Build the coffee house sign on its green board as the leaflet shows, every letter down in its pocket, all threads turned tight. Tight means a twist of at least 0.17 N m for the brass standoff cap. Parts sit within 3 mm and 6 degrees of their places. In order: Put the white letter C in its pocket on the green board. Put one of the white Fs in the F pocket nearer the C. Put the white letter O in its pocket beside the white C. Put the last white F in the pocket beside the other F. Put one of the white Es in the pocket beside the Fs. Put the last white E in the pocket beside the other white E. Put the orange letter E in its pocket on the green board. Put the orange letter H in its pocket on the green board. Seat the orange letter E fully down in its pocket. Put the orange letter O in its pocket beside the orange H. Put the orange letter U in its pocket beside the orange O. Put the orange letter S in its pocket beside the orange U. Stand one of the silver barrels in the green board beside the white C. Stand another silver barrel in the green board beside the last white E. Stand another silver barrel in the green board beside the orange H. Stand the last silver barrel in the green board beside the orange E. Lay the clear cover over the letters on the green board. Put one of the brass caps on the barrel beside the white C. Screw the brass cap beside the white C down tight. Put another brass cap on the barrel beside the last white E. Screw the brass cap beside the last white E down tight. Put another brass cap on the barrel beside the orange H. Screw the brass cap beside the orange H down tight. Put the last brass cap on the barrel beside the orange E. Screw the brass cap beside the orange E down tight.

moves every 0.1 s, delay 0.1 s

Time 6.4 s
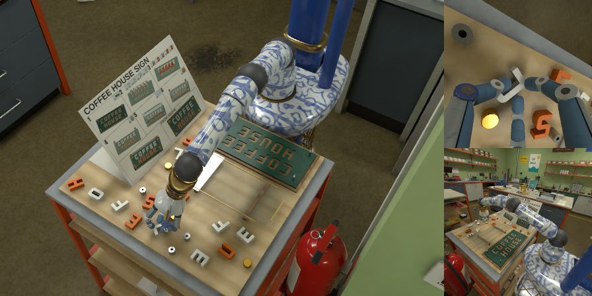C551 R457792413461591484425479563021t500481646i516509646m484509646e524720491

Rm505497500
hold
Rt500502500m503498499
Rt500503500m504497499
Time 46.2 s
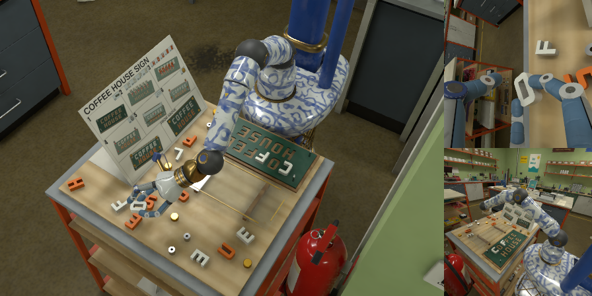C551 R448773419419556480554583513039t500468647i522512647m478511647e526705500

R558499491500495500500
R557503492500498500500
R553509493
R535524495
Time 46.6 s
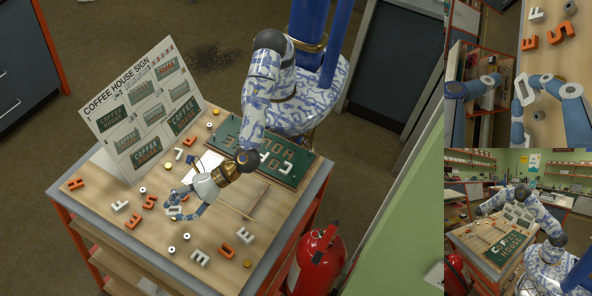C551 R473773415421555473552584517039t500468647i522512647m478511647e538698501

R516537498
R504534499e498516487
R500524500
R499512501
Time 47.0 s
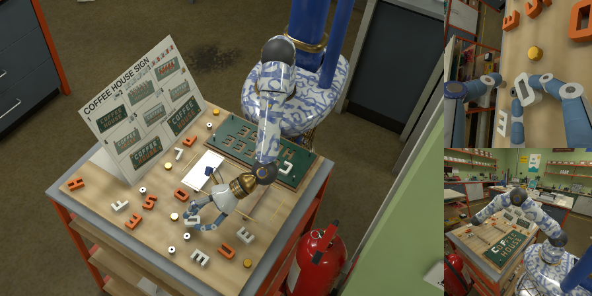C551 R483785413421555474552584517039t500468647i522512647m478512647e542703496

R500503500
hold
hold
R500501500500500501500
R501503501499500503500
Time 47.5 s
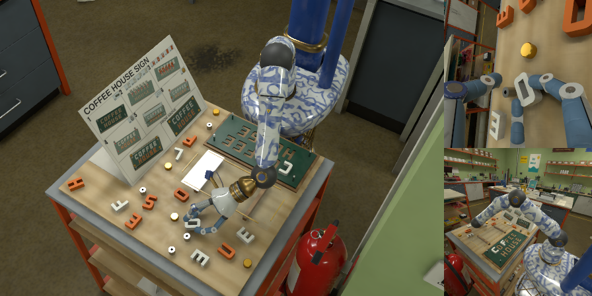C551 R483789414421555474552584517039t500468647i522512647m478512647e541705495

R501504501498500503500
R500504500
R500504500
hold
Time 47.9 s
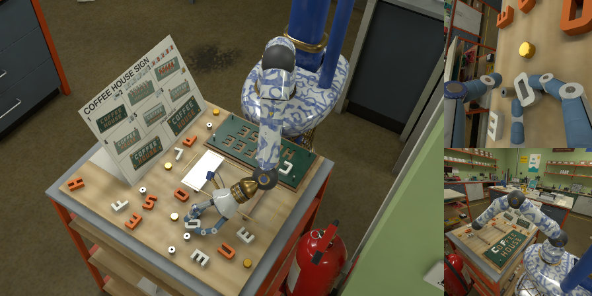C551 R483790414419552473550586515038t500468647i521512647m478511647e543706494

R500499500i500502500m501503500
Ri500504500m502505500
Ri499506500m503506500
Ri497505500m504506500
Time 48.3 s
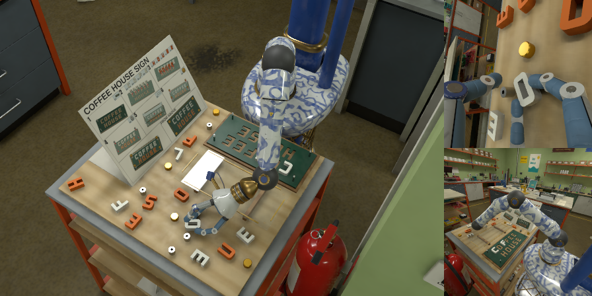C551 R483790414419552473550586515040t500468647i523512647m477512647e543706494

Ri496503500m505504500
Ri495500500m506502500
Ri497499500m504501500
Ri500500499m501500500
Rt500499500i501501499m499500499
Rt500498500i502501499m498501499
Rt500497500i502502500m498502499
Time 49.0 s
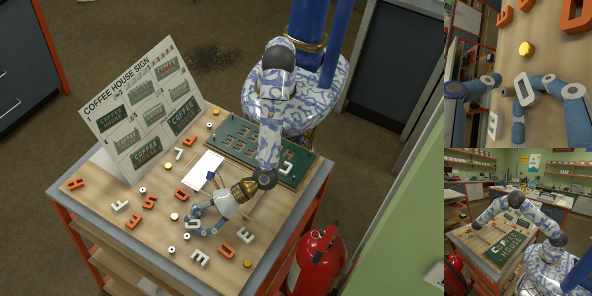C551 R483790414419552473550585515042t500467647i523515647m477514648e543706494

Rt500497500i503502500m498502500
Rt500499500i504502500m497502500
Rt500502500i504501500m496502500
Ri503500500
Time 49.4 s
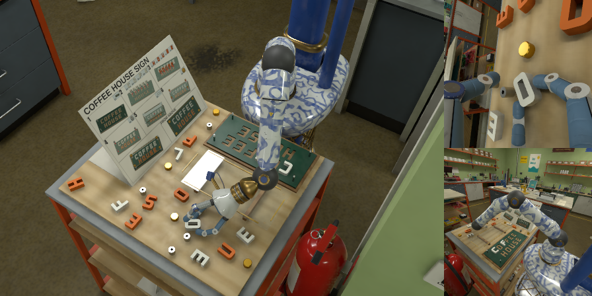C551 R483790414419552473550585515048t500464647i526517647m475516647e543706494

hold
Rm499500500
R500499500
hold
R500499500
R500497500
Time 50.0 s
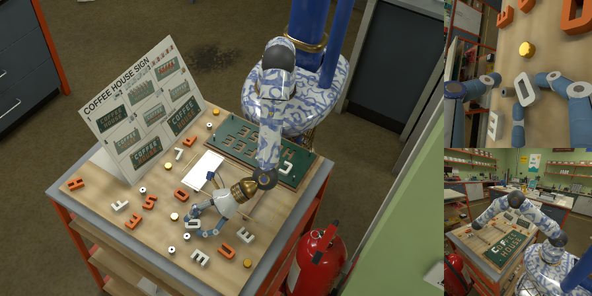C551 R483790414419552473550585515051t500467647i529517647m471517647e543706494

R500491500
R500487501
R500487501
R500489500
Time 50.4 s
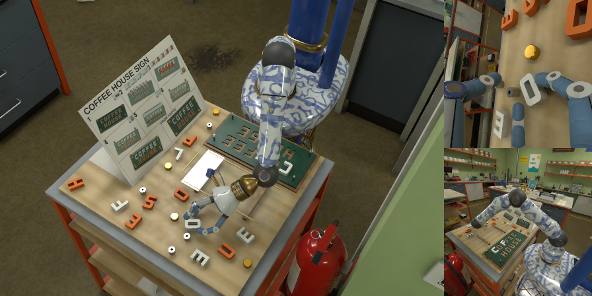C551 R483786414419552473550585515051t500467647i529517647m471517647e543704495

hold
R500498500
hold
hold
R499494500496502497500t500496500i504501500m496502500
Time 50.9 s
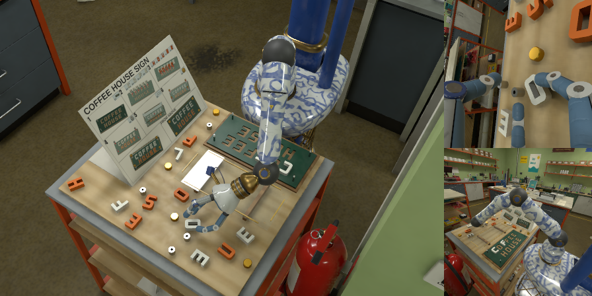C551 R483784414419552473550585515051t500467647i529517647m471517647e543703496

R499489499491505493500t500493500i506503500m493503500
R499491500486509489500i506503500
R499496499481513485500
R499498498478515481500
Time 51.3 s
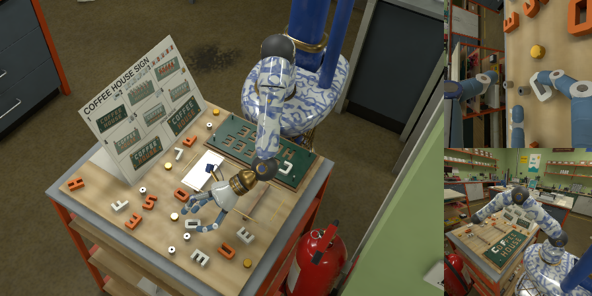C551 R483781414422556472558581500062t500461647i533519647m466519647e541700498

R499498499477517479500
R499499499477519479500
R499499499478520479500
R498498499479520478500
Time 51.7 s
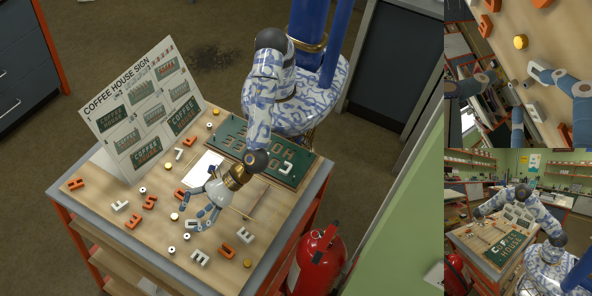C551 R483781413433568469574554459065t500460647i535520647m465520647e537698502

R498498499480521478500
R498499499482522478500
R499499498483522477500
R498499499484523477500
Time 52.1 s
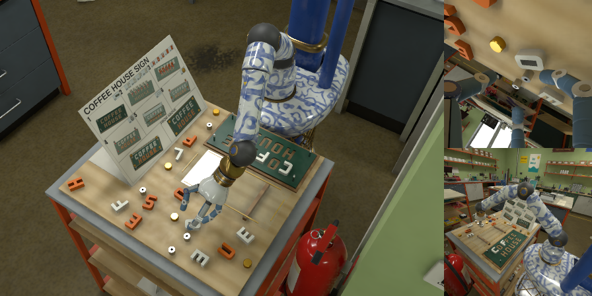C551 R483781412447578466566512425065t500460647i535520647m465520647e532696505

R498499499485523477500
R498500499487524477500
R498499499488525477500
R499500499489525476500
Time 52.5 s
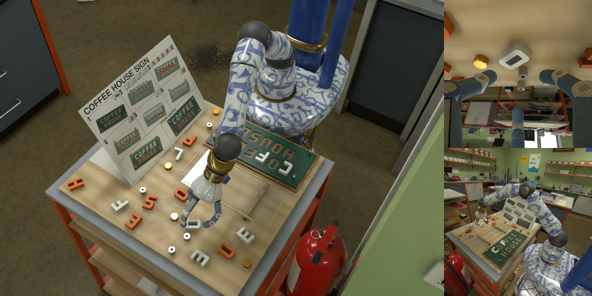C551 R482781412464586464532475409065t500460647i535520647m465520647e525697508

R498499499490525476500
R497499499491526476500
R498500499492526476500
R498500499494526476500
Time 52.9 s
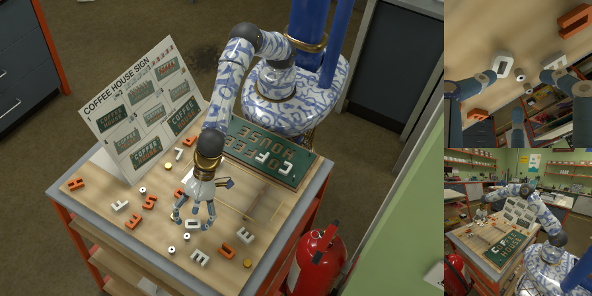C551 R482781411481590461483458411065t500460647i535520647m465520647e519699509

R498500499496526476500
R498500499497524477500e484511501
R499501499498521480500
R498505500499516485500
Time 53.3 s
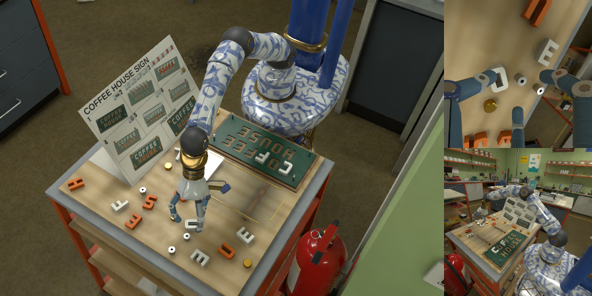C551 R482781410498591459438467429065t500460647i535520647m465520647e513703509

R499508499499511490500
R499506500500505495500
R500502501500501498500
hold
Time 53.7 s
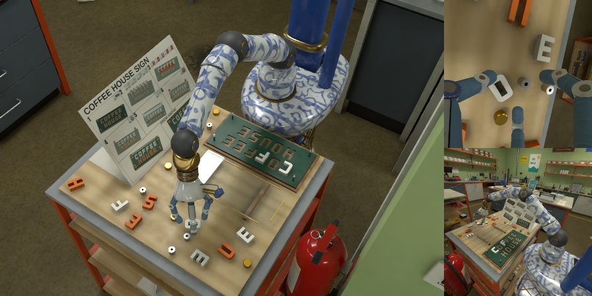C551 R482783410506591458421479442065t500460647i535520647m465520647e510706509

hold
R500508500500499500500
R500516501500497500500
R500517501
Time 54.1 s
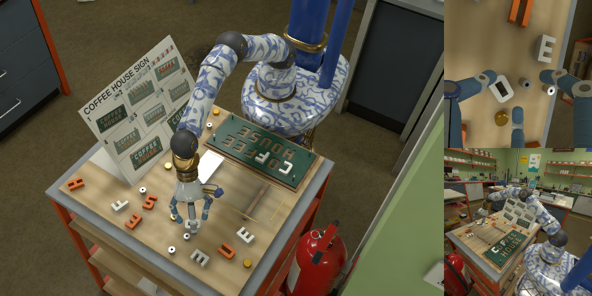C551 R482784410507591458422479442065t500460647i535520647m465520647e510707509

R500513501
R500507501
hold
R500500500
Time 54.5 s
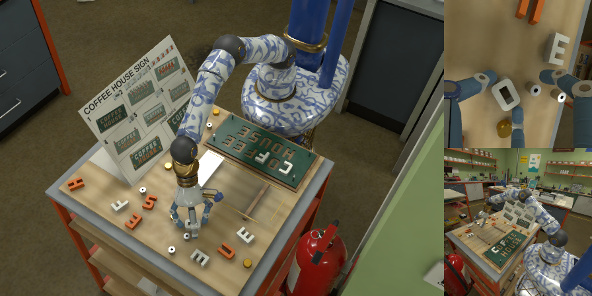C551 R482790411508591459423479440065t500460647i535520647m465520647e508709508

hold
Rt500508500m508496500
hold
hold
Rt500503500m504498499
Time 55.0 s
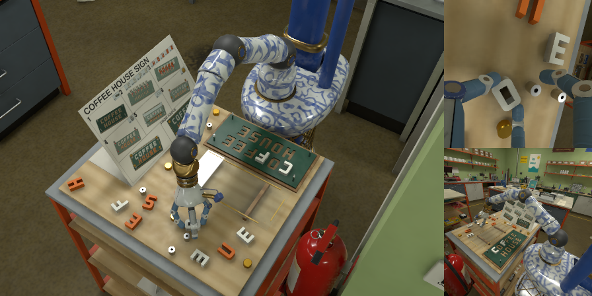C551 R482790411508591459423479440057t500466647i535520647m470518647e508709508

Rt500505500m505496499
Rt500506500m506494498
Rt500508499m507492497
Rt500508498m507491497
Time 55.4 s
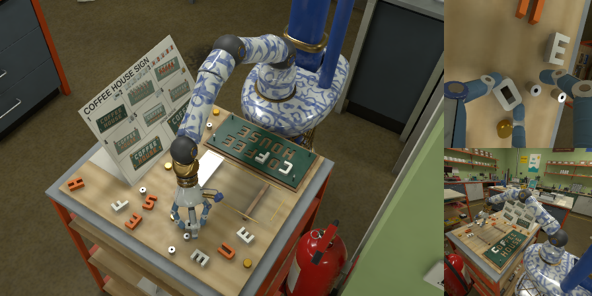C551 R482790411508591458423479440056t500467648i535520647m472518647e508709508

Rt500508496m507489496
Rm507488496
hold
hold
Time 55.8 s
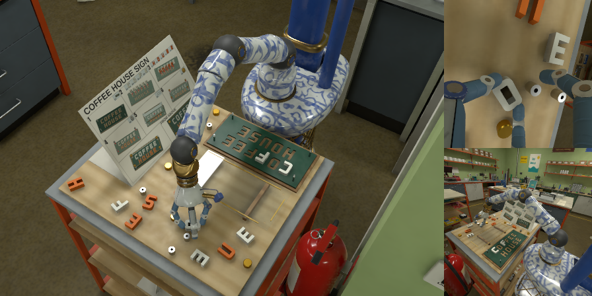C551 R482790411508591458423479440055t500467646i535520647m472517647e508709508

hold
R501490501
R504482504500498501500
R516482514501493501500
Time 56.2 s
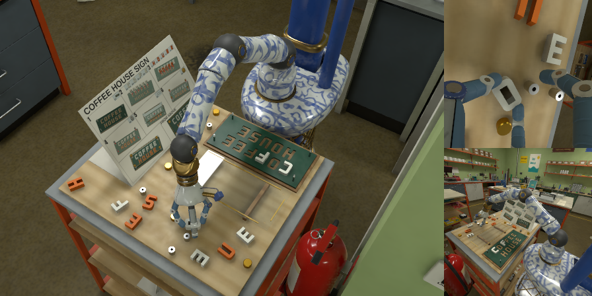C551 R483788411508591458423479440055t500467646i535520647m472517647e509708508

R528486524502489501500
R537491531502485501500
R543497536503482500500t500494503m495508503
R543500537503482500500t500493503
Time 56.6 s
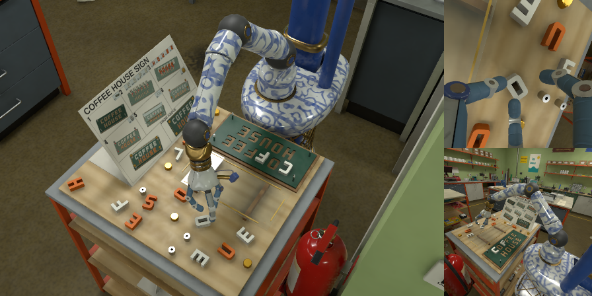C551 R495783422513592462436478427043t500475644i535520647m478507643e512698516

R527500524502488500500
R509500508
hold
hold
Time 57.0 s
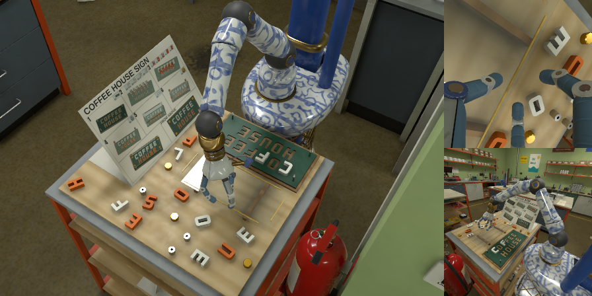C551 R505783430517592466447480418054t500468647i535520647m472516647e515691523

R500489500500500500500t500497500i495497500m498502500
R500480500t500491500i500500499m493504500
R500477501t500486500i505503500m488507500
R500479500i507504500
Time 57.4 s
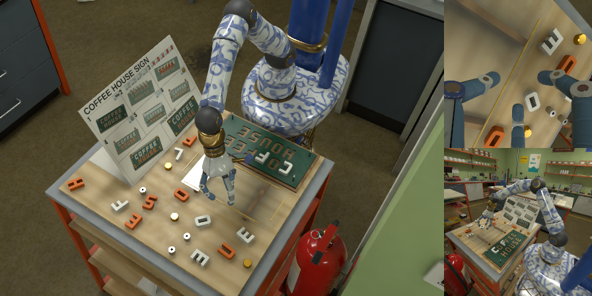C551 R505777430517592466447480418059t500462647i533519646m468518647e516690524

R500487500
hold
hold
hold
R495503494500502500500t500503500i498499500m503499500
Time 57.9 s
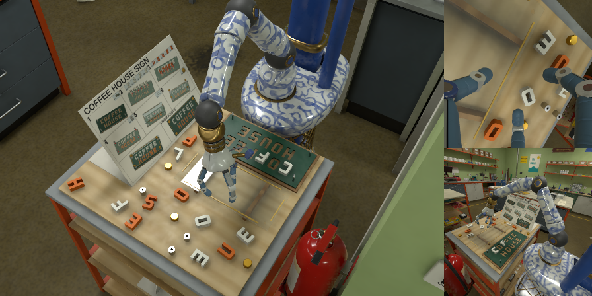C551 R505773430518592466447480418076t500454647i540523647m460523647e517688525

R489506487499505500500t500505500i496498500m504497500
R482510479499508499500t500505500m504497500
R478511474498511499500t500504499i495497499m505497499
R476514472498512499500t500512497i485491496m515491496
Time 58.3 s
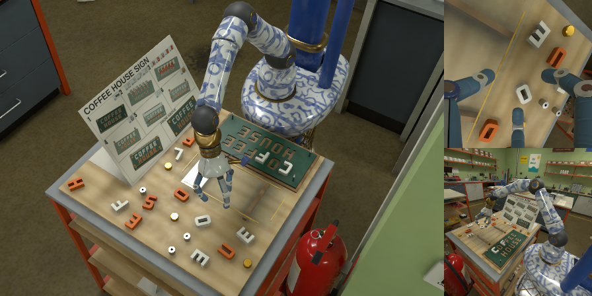C551 R500775425516592464441480422069t500458647i537521647m463521647e515692521

R477515473498511499500t500503499i497498499m504498499
R483514480498508500500t500498501i503502501m497502501
R490511488498505500500i507504502
R496506495
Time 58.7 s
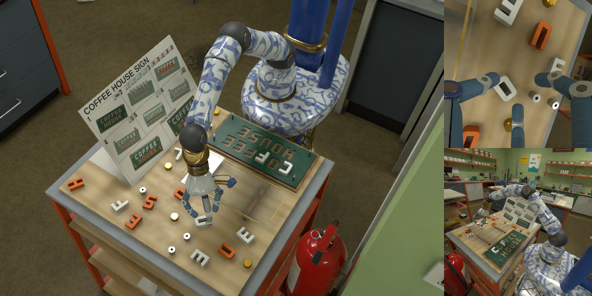C551 R491782414512591461430480432056t500463646i531518645m470517645e512701512

hold
hold
hold
R499508502
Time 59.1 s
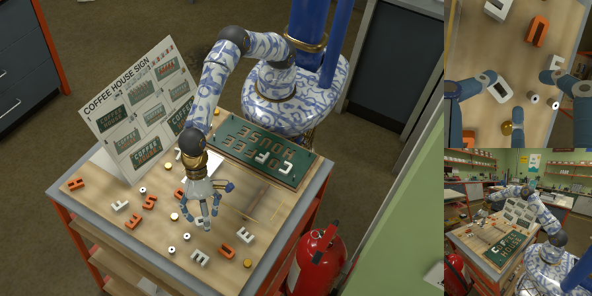C551 R490783413511591459428479434064t500460647i534520646m465520647e511703511

R499516504
R499516503
R500512502
R500507501
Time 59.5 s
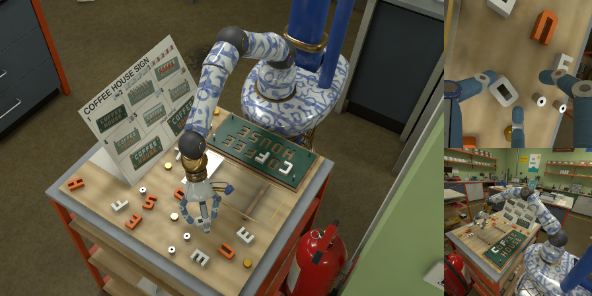C551 R490788413511591459428479434064t500460647i535520646m465520647e510704511

hold
hold
hold
R500500500t500508500m507496500
hold
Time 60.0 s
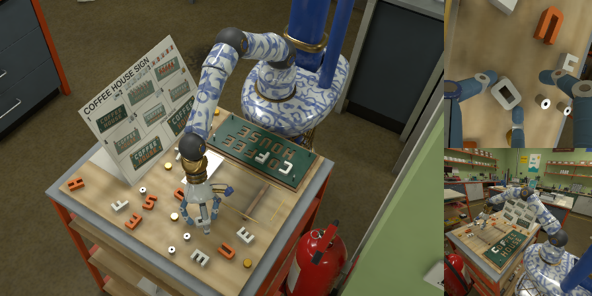C551 R490790414511591459428479434063t500460647i535520646m466520647e510704511

hold
Rt500503500m504498500
Rt500504499m505496499
Rt500505499m506495499
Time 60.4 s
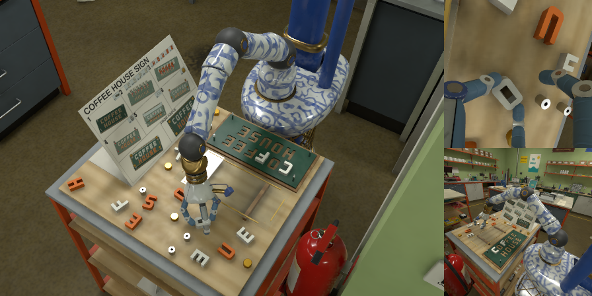C551 R490790414511591459428479434056t500467647i535520646m471518647e510704511

Rt500506498m507493498
Rt500507498m507492498
Rt500508498m507490497
Rm507489497
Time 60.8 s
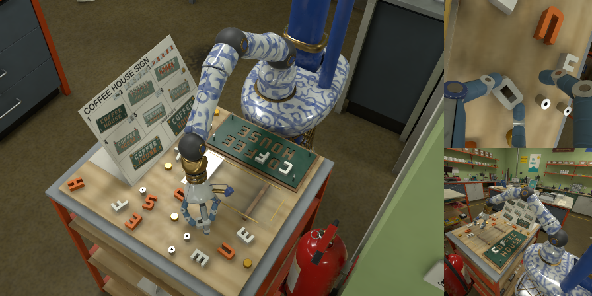C551 R490790414511591459428479434054t500467647i535520646m472518647e510704511

hold
hold
R501490501
R504481504500499501500
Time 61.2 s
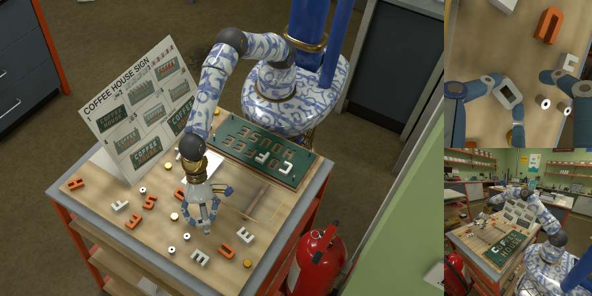C551 R490790414511591459428479434054t500467647i535520646m472517647e510704511

R517480515500495501500
R530485527501490500500
R539492536502486500500
R543498540502484500500
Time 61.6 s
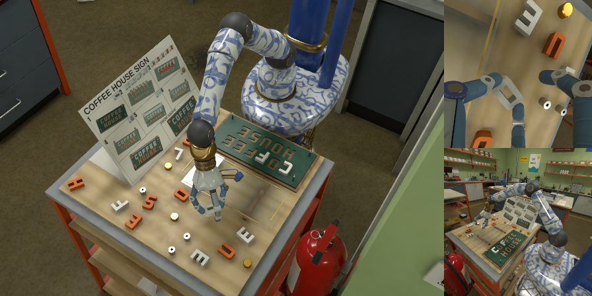C551 R499782422514591461435478427054t500467647i535520646m472517647e513696517

R546500541502484500500
R546500542502484500500
R546500542502484499500e511482526
R546500542502484499500
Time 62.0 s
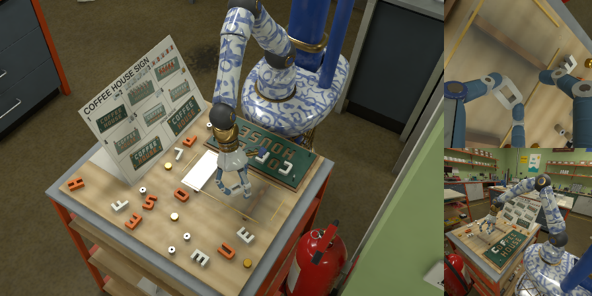C551 R519782440521592466455479413054t500467647i535520646m472517647e519685529

R545500541501483499500
R545501541501483498500
R542501539501485498500
R538502534500487498500
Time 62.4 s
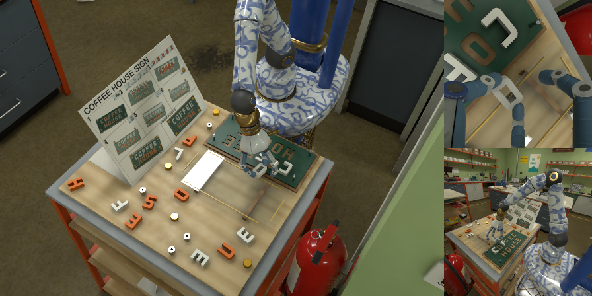C551 R538783458530592473476479405054t500467647i535520646m472517647e526678540

R528506525500490498500
R517508516500493498500
R508505507
hold
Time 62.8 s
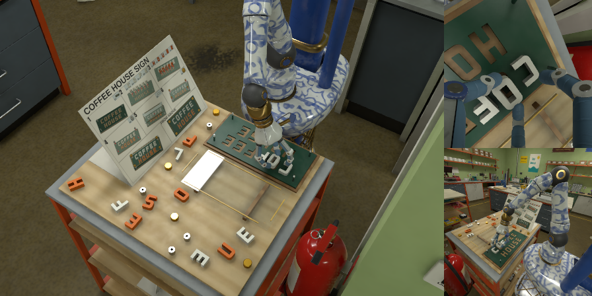C551 R548785468534591476488479403054t500467647i535520646m472517647e531675545

R501500501501499500500
R500500500
hold
hold
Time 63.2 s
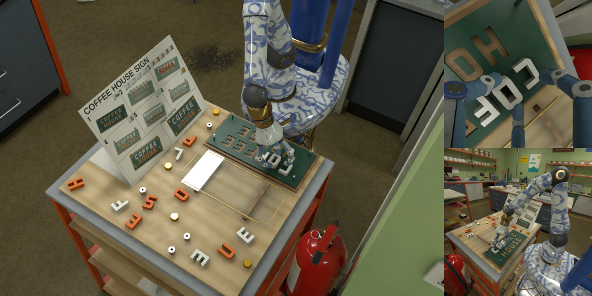C551 R549785468535591477489480403054t500467647i535520646m472517647e531675545

R500500500500499499500
R500501500499498498500
R500502499499499499500
R500504500
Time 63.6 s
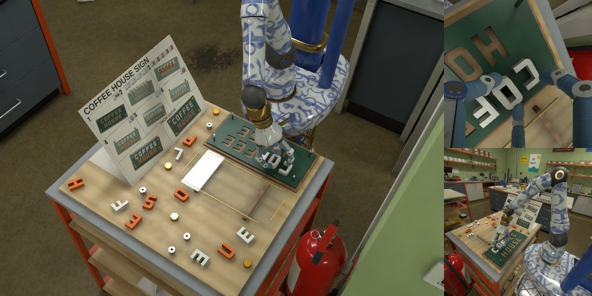C551 R549786468537590477490479403054t500467647i535520646m472517647e529676544

R500505500
R500505500
hold
hold
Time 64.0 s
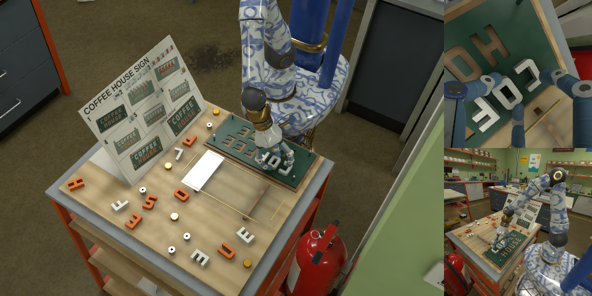C551 R549788468536590477490479403054t500467647i535520646m472517647e528677543

hold
Rt500501500m500499500
Rt500499500m501500500
Ri501501500m499500500
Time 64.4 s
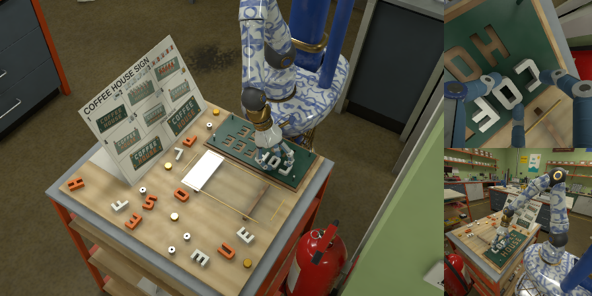C551 R549788468536590477490479403055t500467647i535520646m471517647e527677543

Rt500499500i502501500m499500500
Rt500498500i503502500m498501500
Rt500497500i503502500m498501500
Rt500497500m497501500
Rt500496499i501500500m496502499
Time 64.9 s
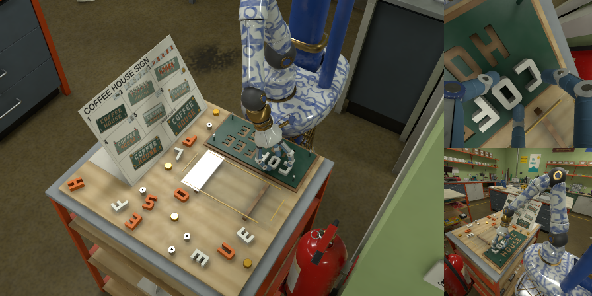C551 R549788468536590477490479403062t500463647i537522646m469519648e527677543

Ri498499500m497501499
Ri497498500
Ri497498500
Rt500501500
R500499500
hold
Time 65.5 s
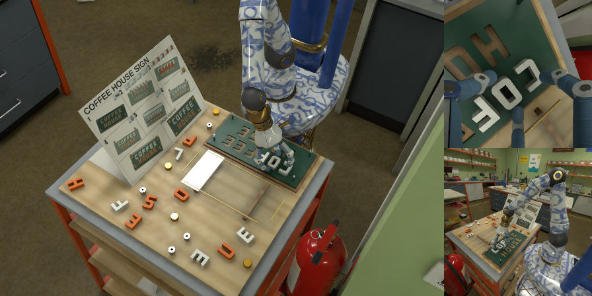C551 R549788468536590477490479403064t500460646i535520646m466520647e527677543

hold
R499499500
R498495499
R495489497500501500500
R487484492500502500500
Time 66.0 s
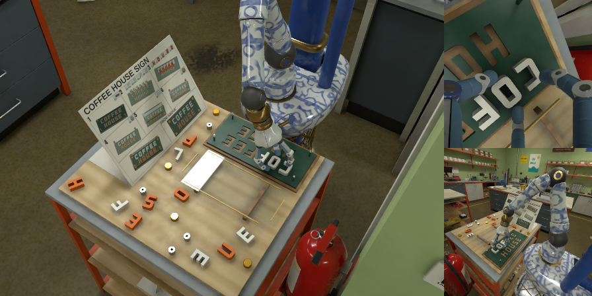C551 R548786467536590477490479403063t500461646i535520646m466520647e528676544

R478482486500504500500
R472481482500505500500
R471482481500505500500
R475485484500504500500
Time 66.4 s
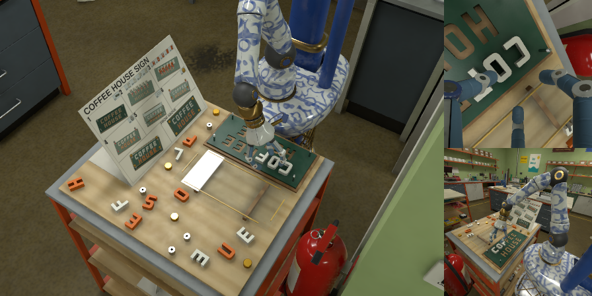C551 R540779462535590475485479403063t500461646i535520646m466520647e528676544

R482490488500503500500
R489494493
hold
hold
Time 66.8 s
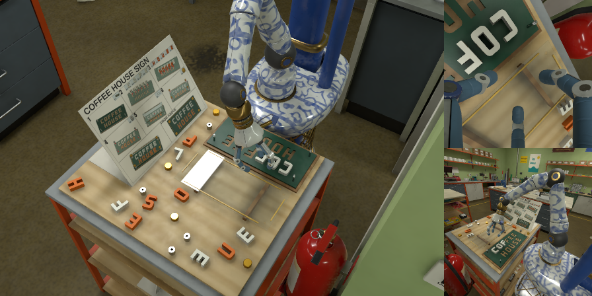C551 R531774456534590474481479404063t500461646i535520646m466520647e525678543

hold
B501496500
B502486500
B503475500
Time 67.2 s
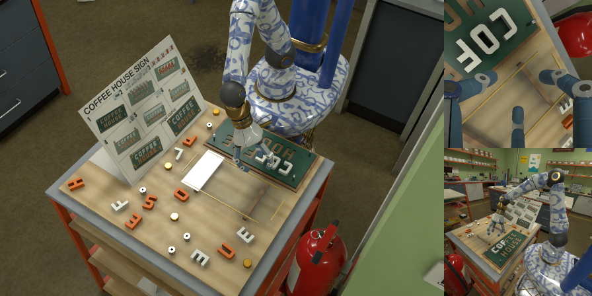C551 R531774457534590474481479404063t500461646i535520646m466520647e525678543

B503471500
B503478500
hold
hold
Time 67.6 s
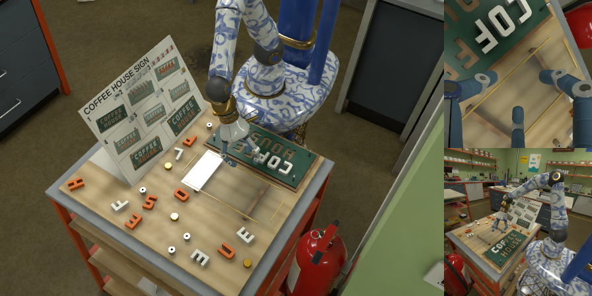C551 R521774462534590473480479404063t500461646i535520646m466520647e515678548

hold
hold
hold
hold
